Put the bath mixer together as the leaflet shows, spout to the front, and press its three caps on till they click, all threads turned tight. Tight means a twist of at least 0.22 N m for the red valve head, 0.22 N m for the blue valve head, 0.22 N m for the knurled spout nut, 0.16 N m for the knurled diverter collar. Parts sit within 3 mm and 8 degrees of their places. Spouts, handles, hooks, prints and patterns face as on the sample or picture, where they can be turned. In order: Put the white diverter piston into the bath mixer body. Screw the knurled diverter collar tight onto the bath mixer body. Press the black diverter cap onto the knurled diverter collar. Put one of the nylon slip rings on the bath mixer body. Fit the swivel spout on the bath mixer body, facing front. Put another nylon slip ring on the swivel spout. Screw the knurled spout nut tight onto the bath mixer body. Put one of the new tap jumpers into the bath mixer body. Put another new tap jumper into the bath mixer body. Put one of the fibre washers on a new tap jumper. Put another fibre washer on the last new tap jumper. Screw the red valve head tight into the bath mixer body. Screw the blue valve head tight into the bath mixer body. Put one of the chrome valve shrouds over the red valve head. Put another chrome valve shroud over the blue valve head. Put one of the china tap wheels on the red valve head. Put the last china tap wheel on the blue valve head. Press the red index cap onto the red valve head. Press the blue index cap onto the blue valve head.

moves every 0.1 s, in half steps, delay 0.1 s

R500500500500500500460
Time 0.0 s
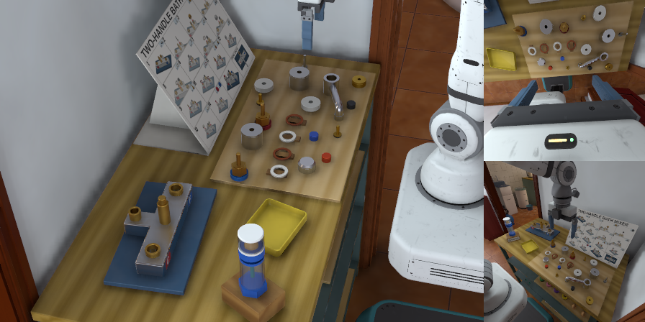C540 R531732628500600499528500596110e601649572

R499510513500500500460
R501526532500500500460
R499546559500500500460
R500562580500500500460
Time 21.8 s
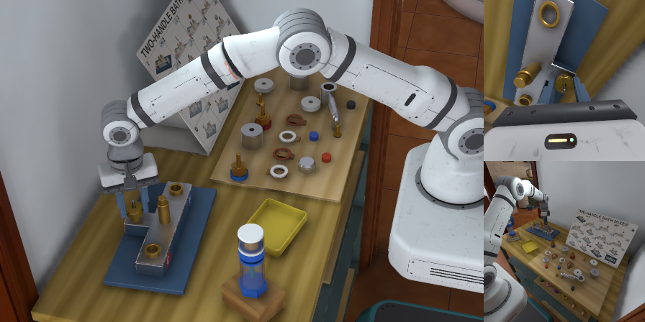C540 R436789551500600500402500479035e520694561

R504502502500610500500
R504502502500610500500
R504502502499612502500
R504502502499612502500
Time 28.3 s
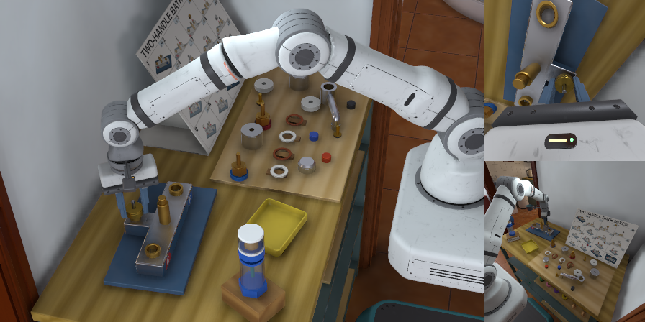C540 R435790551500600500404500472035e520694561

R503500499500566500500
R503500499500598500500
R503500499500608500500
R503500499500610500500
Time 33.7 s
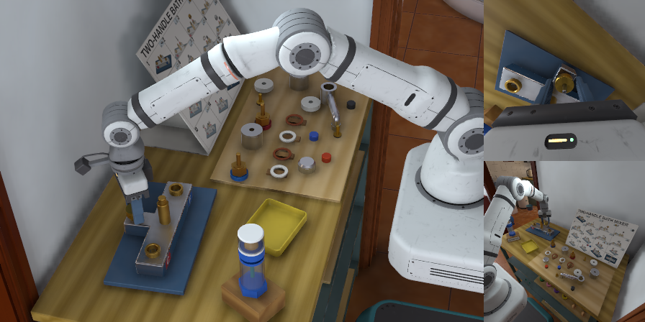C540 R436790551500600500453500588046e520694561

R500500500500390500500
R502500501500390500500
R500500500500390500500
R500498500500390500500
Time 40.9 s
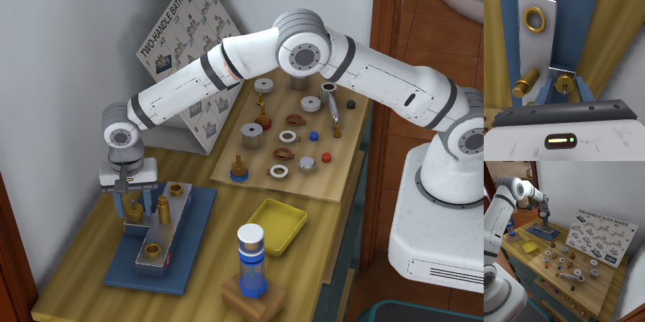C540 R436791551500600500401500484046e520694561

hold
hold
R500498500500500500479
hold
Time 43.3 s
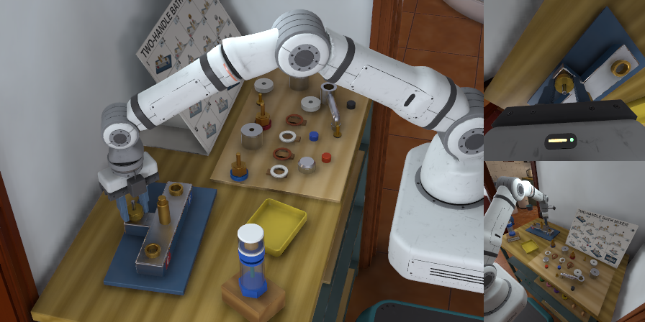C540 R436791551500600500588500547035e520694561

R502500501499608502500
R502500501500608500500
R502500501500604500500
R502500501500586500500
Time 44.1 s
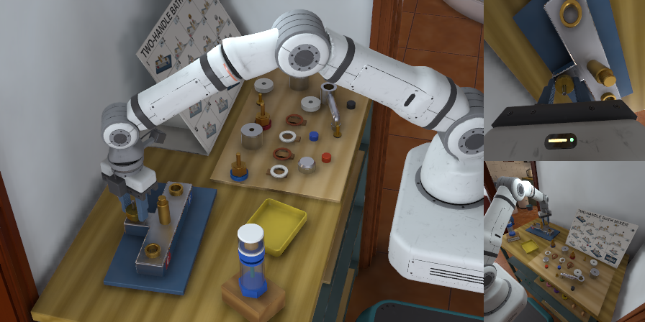C540 R436791551501600500578500438036e520694561

hold
hold
R500500500500502500512
hold
hold
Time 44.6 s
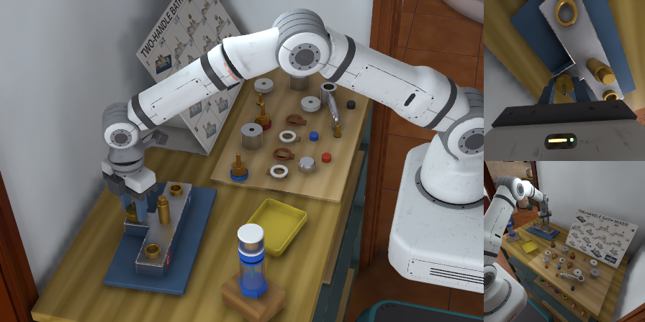C540 R436791551500600500576500435035e520694561

hold
hold
hold
R500494500
R500472500
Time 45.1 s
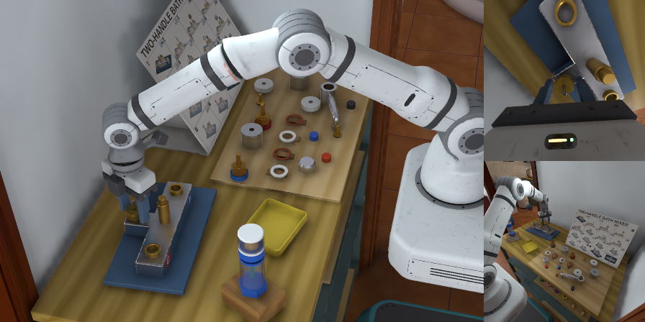C540 R436791551500600500576500435047e520694561

R502442501500498500488
R510412508500488500500
R523396517500478500500
R549412540500466500500
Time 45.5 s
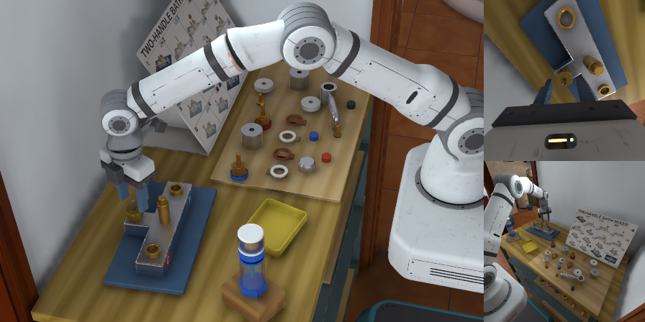C540 R436781552500600500578500437042e523690561

R574442561501460498500
R590474577501458498500
R595492580501456498500
R596500583500456500500
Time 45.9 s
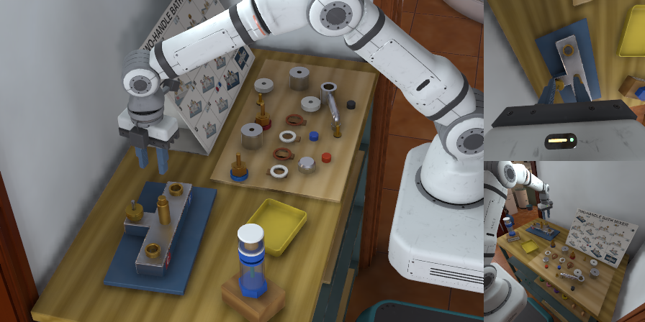C540 R449768563500600500591500460035e536675567

R596500583500456500500
R597502581501458498500
R597502581501458498500
R595502580501456498500
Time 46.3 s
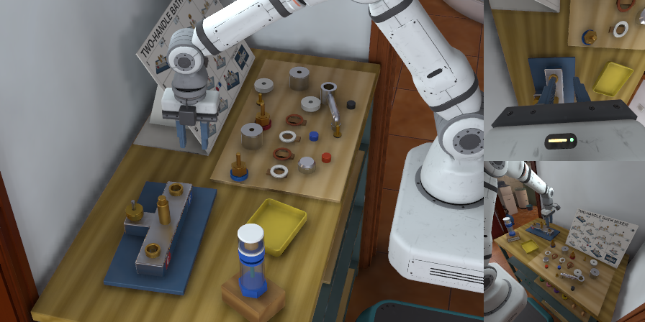C540 R469768580499600500599501490035e551664574

R596500583501456498500
R596500583501456498500
R594502582501458498500
R595502580501458498500
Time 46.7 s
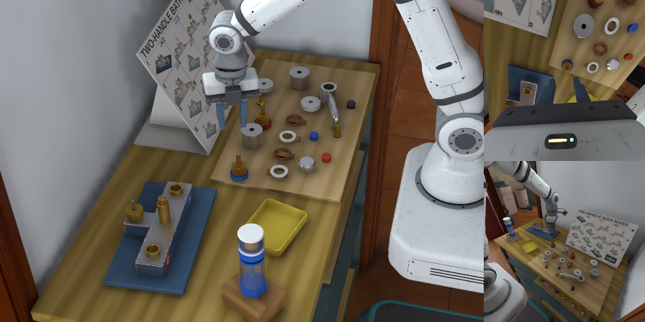C540 R489768597500600499598500521035e564657579

R594502582503456499500
R596500583503456499500
R596500583501456498500
R596500583501456498500
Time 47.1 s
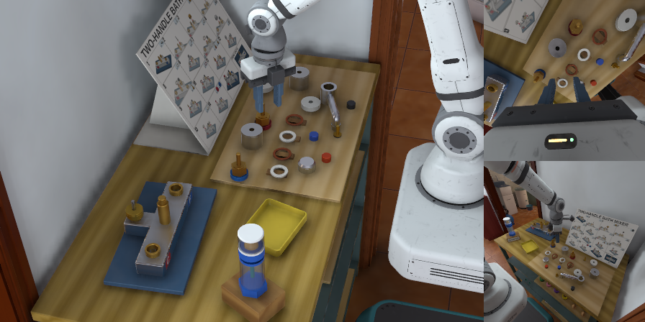C540 R509769613500600500587500549035e576654582

R596502583501456498500
R596502583501458498500
R595502584501458498500
R595504584501456498500
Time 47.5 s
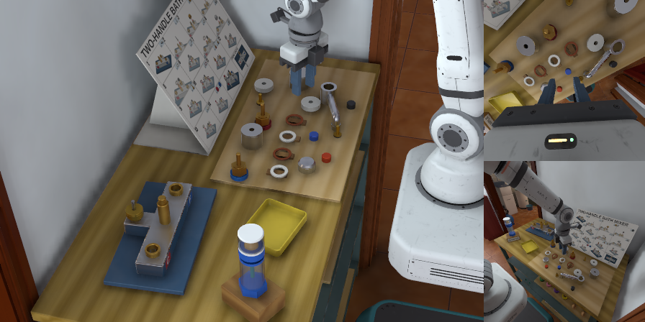C540 R529769630500600499568501573035e585652584

R594510582501456498500
R587530578501456498500
R580556571501456498500
R560584556501458498500
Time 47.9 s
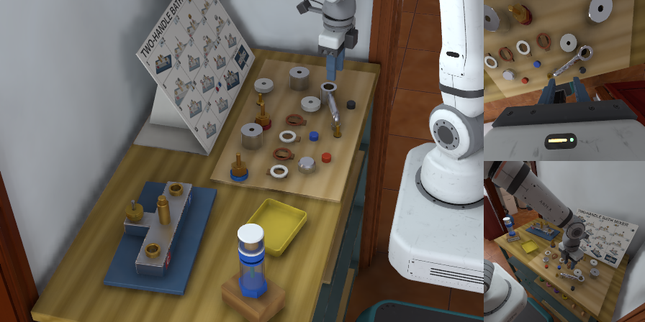C540 R548772646499600499542501591035e589652589

R541600538503460499500
R521590521503466499500
R509568509501476498500
R502536501501488498500
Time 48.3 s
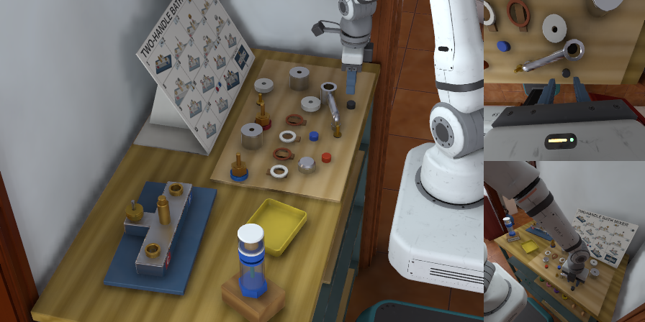C540 R557790654500600500515501599035e585657604

R500514500
hold
hold
R501516503
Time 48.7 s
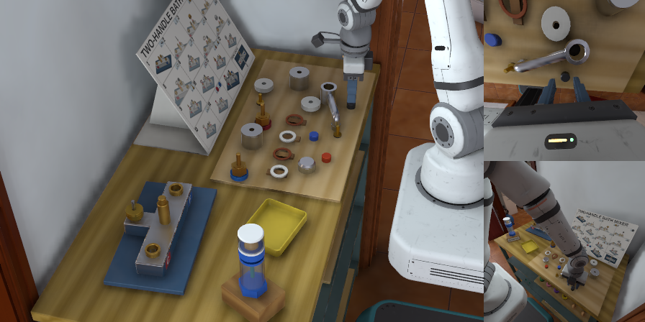C540 R558794654500600500510500600035e583659608

R501534503
R501542503
R501534503
R502518501
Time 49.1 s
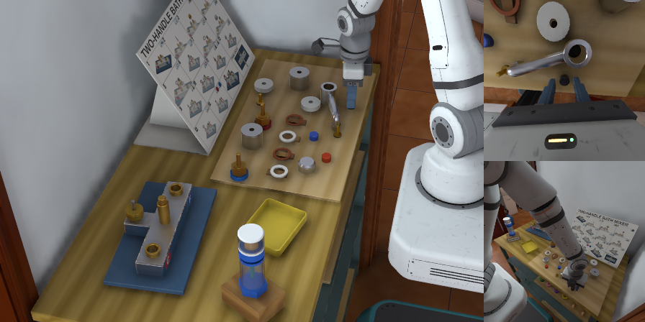C540 R558800655501600500510500599035e580662612

R500506500
hold
hold
R500500500500498500475
hold
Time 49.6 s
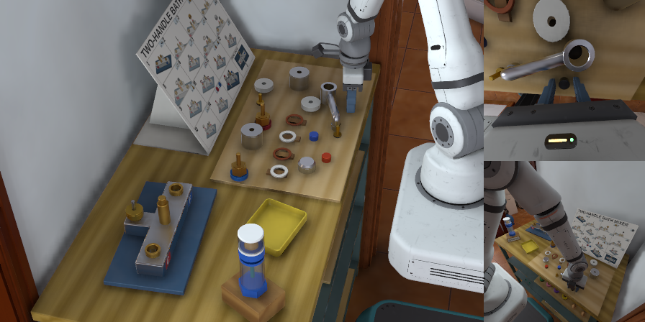C540 R558802655500600500510500599035e579663614

hold
hold
hold
hold
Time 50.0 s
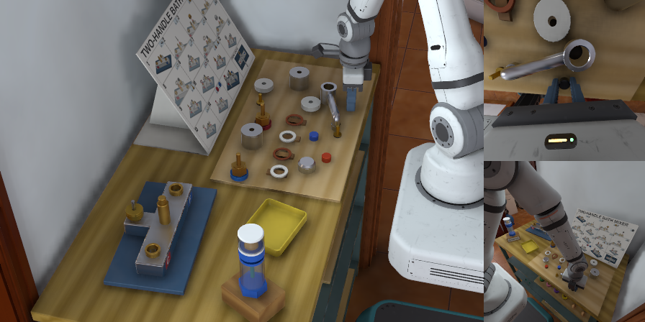C540 R558802655500600500509500600022e579663614

R500494500
R500472500
R497444496
R488414489
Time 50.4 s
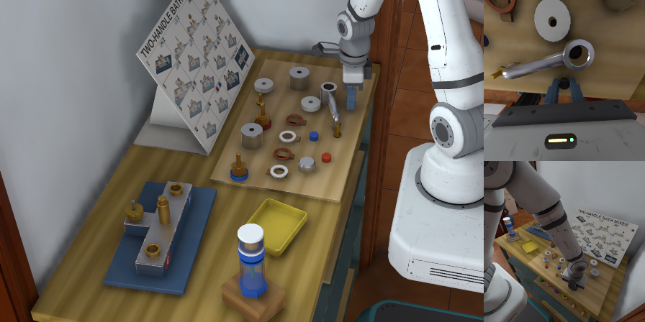C540 R558800655500600500509500600021e580662613

R472398476
R449408456
R429430438
R412458427
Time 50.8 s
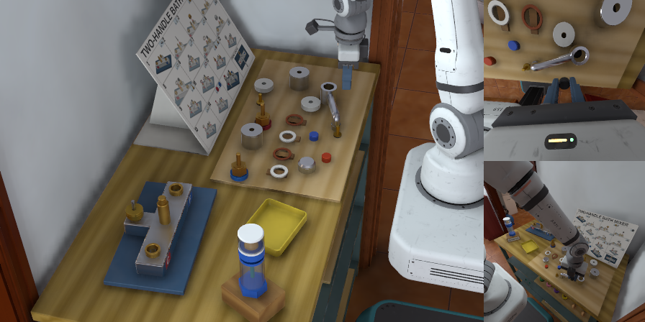C540 R552782650500600500509500600021e586654597

R405478420499500502500
R403488419
R401488418
R402490416
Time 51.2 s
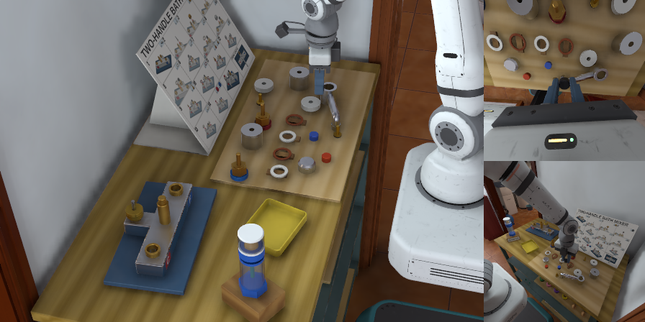C540 R534775635501600501509499600021e583653588

R402490416
R402490416
R402490416
R401490418
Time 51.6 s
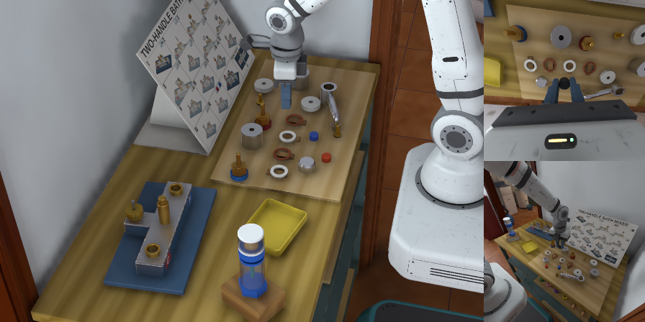C540 R514773618501600501509499600021e576654584

R401490418
R401490418
R402490416
R404490417
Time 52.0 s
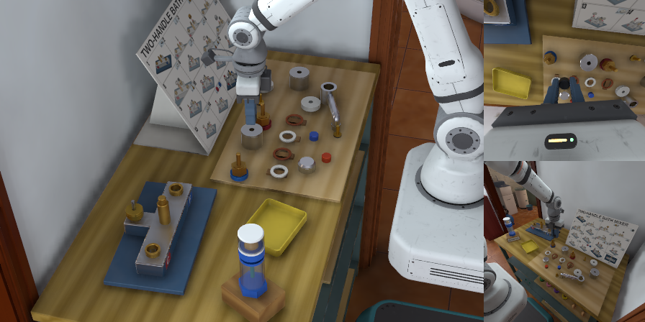C540 R494770601501600501509499600021e566657580

R404490417
R403490419
R403488419
R404488417
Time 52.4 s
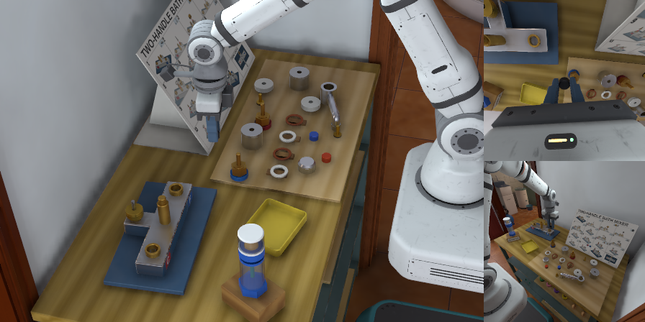C540 R474768584501600501509499600021e554662575

R404490417
R404496417
R405506420
R410524423
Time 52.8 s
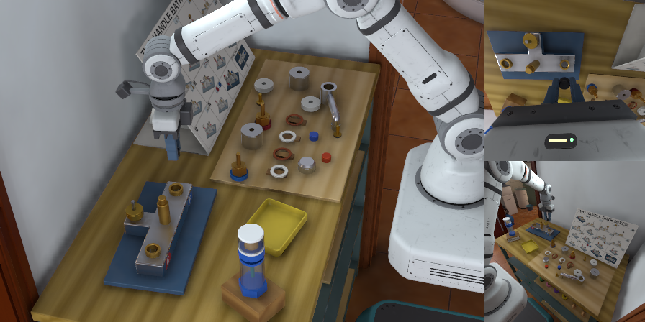C540 R455766567501600501509499600021e540672569

R418540430
R438548447
R461544467499502502500
R483526486
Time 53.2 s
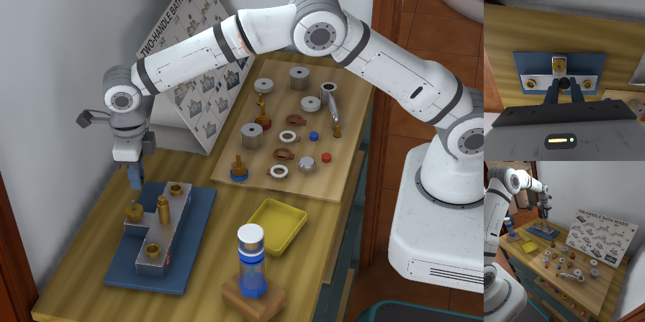C540 R438773553501600501509499600021e526686562

R495508497499500502500
R500500500
R502500501
R500502500
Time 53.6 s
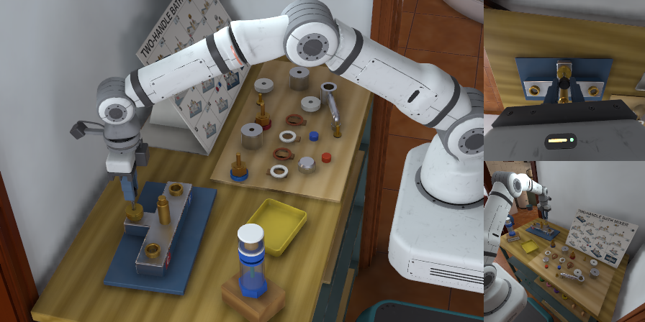C540 R436776551500600500510500600021e524689561

R500516500
R500528500
R500532500
R500524500
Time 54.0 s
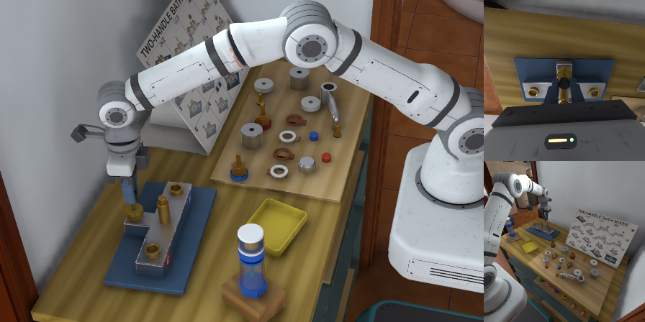C540 R436779551500600500510500600021e523690561

R502512501
hold
hold
R500502500500500500512
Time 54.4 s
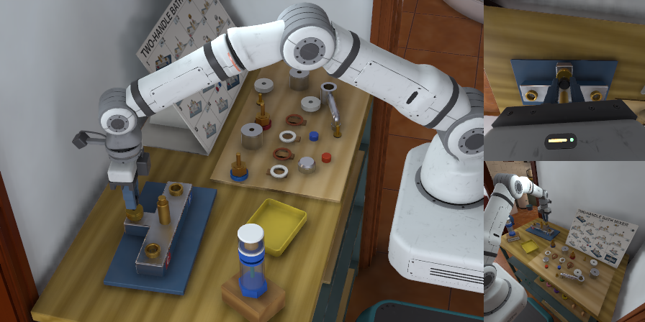C540 R435782551500600500510500600021e522691561

hold
hold
hold
R500496500
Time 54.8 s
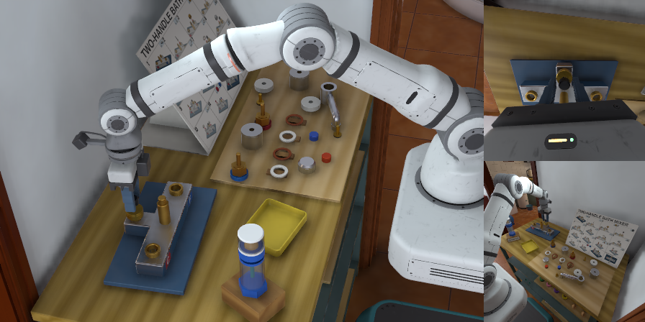C540 R435783551500600500510500600033e522691561

R500484500
R500474500
R502476501
R502486501
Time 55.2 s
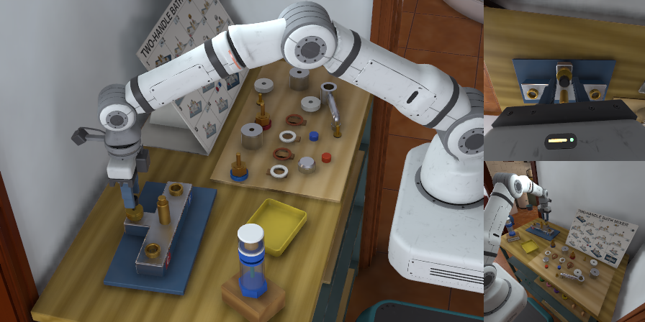C540 R435779551500600500510500600033e523690561

R500496500
hold
R500500500500500500474
hold
hold
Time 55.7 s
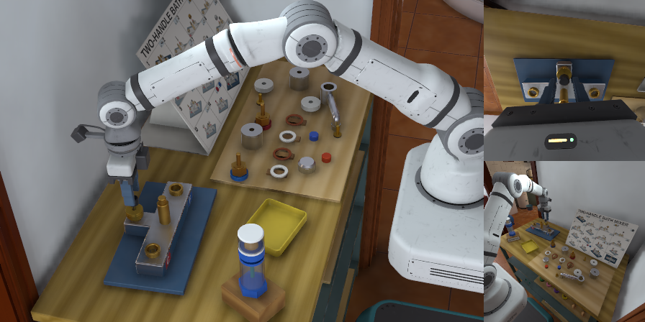C540 R436778551500600500510500600033e523690561

hold
hold
hold
hold
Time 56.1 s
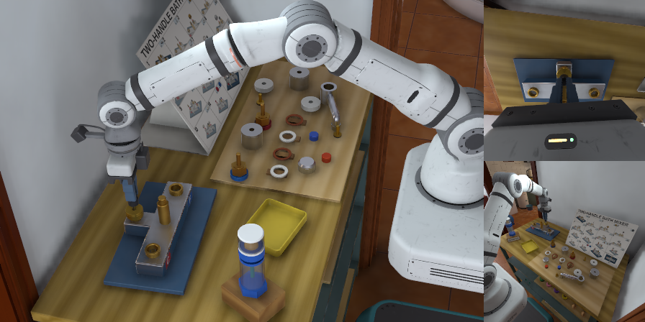C540 R436778551500600500510500600004e523690561

R501506498
R501510498
R500508500
R500506500
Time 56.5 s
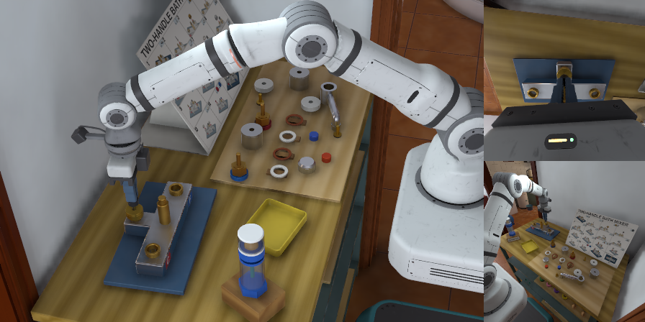C540 R436779551500600500510500600004e523690561

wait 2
R500510500
R500516500
R500522500
R500528500
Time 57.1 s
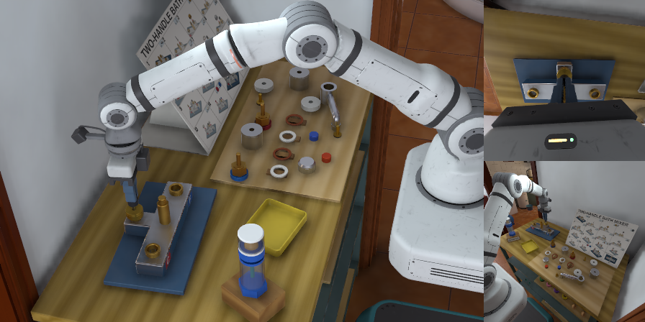C540 R435779551499600500510500600004e523690561

R500530500
R502532501
hold
hold
R502506501
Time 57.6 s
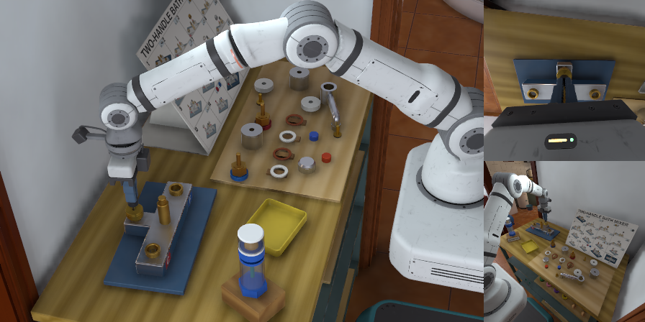C540 R435779551499600500510500600004e523690561

R507478504499500497540
R530446516501500498540
R561426531500500500540
R587454546500500500540
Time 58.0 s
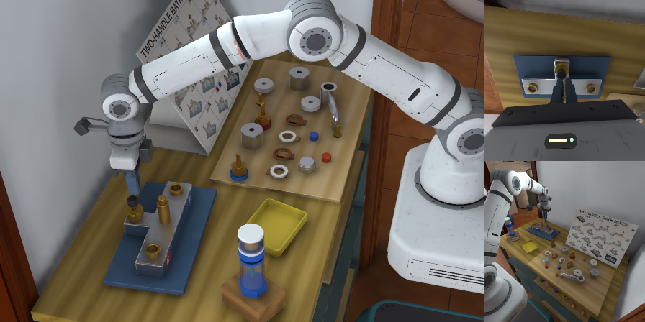C540 R439773553500600500510500600009e526687562

R600496555500500500539
R606520561
R609524560
R609526560
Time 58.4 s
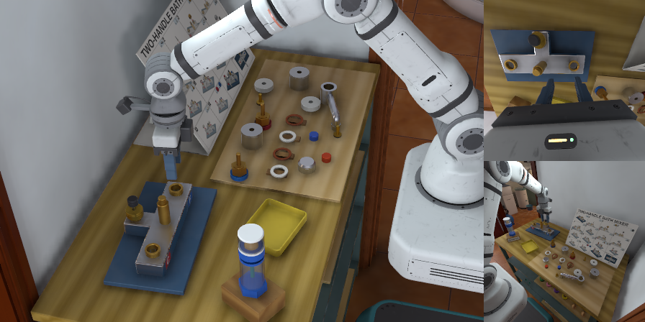C540 R460772565499600500510500600045e541671567

R609528560
R609528560
R607528559
R605532558
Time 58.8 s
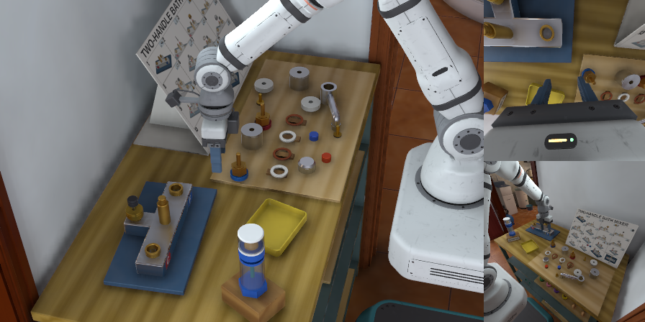C540 R482777577499600500510500600053e554662572

R603540557
R596554553
R585562549
R563560535
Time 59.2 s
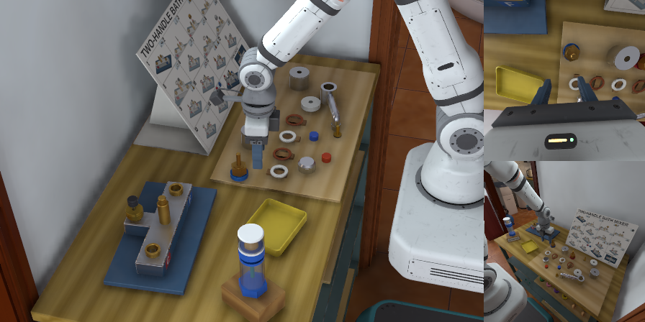C540 R503787588499600500510500600053e563658577

R542550523
R519528511
R507510504
hold
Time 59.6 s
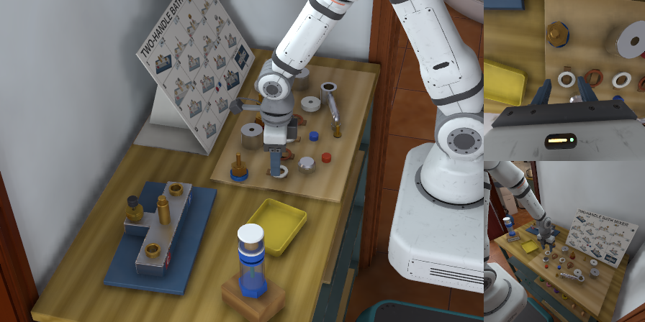C540 R510795593500600500510500600053e561659580

hold
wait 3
R498500499
hold
hold
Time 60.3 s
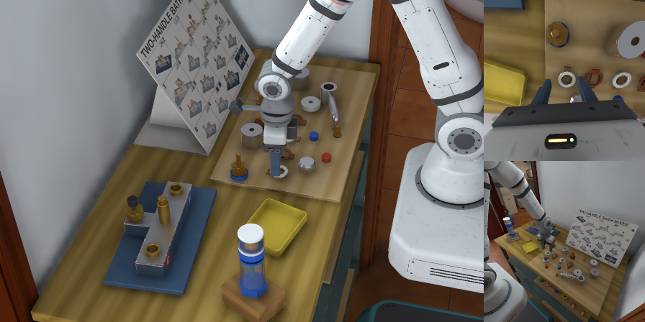C540 R510795592500600500510500600053e561659580

hold
R504514505
R510528508
R508532507
R504526505
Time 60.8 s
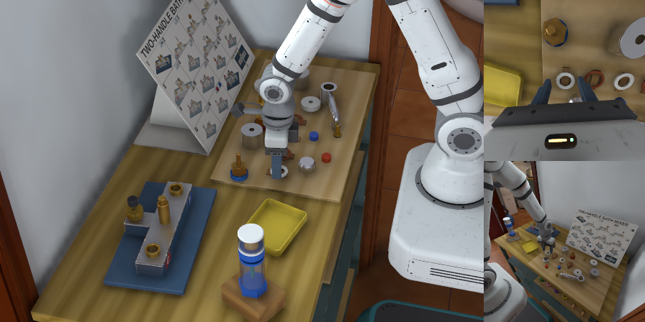C540 R511799593500600500510500600053e559660581

R504516502
hold
hold
hold
R500500500500500500476
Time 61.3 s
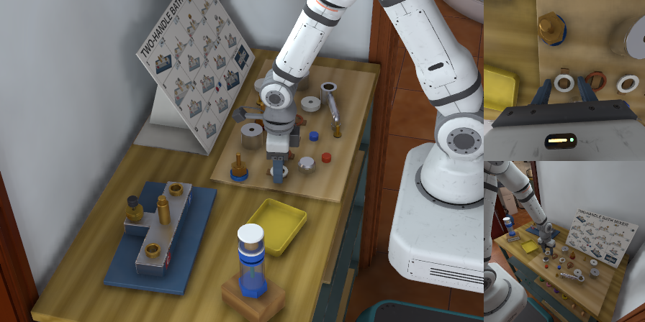C540 R511802594500600500510500600053e556662582

hold
hold
hold
hold
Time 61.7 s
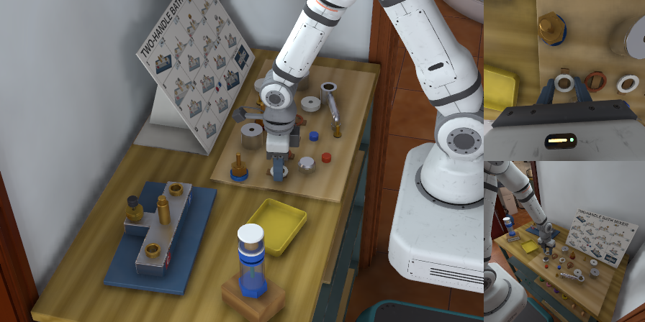C540 R511802594500600500510500600039e556662582

hold
R500496500
R498472499
R492446493
R473422478
R449416460
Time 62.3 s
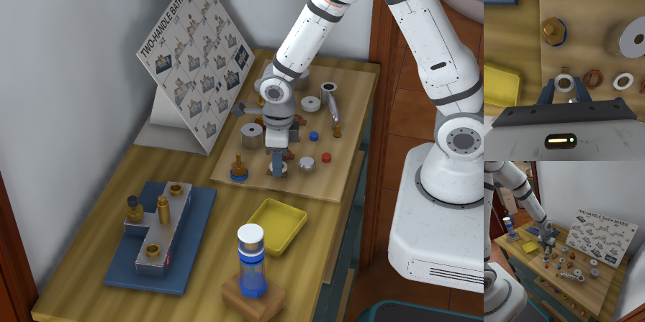C540 R511796593500600500510500600038e560659581

R425428445
R413446434
R404460429
R404466426
